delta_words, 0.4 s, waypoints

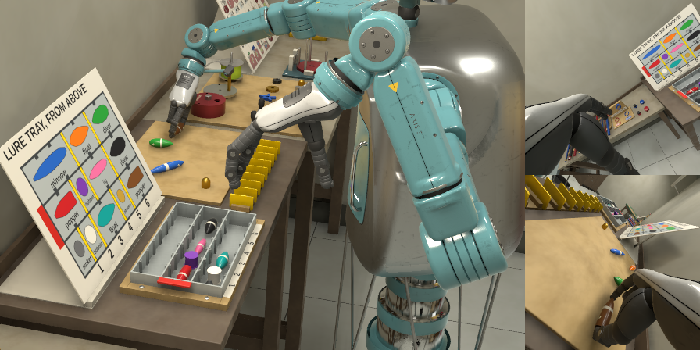R -165 876 1968, -19 98 4, -28 -1 -96, 36, tips 15 11 124, 15 79 125, 7 43 66. L 50 511 1007, 0 100 0, 100 0 -1, 96, tips 15 12 123, 21 -106 124, 4 -106 125. Base. Camera 900, 2 45 89, 100 -5 0

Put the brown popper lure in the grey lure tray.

R right 4 up 37 near 15 tipaway 0 close 15t501508500i501494500m500501497 L right 0 B500500500
